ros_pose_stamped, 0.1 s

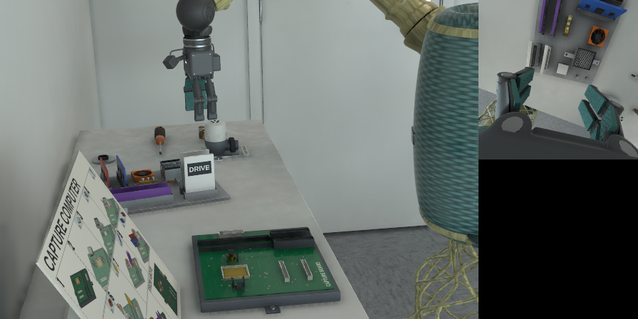R 689 11 190, 0 0 -100, 41 -91 0, 90. Camera 323 1675 626, 16 -94 -31, -99 -15 -3
pose: {position: {x: 0.6887, y: 0.0111, z: 0.1902}, orientation: {x: 0.977, y: 0.211, z: -0.001, w: 0.001}}
gripper: {position: 0.0900}

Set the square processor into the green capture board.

pose: {position: {x: 0.7014, y: 0.0014, z: 0.1659}, orientation: {x: 0.973, y: 0.233, z: 0.003, w: 0.003}}
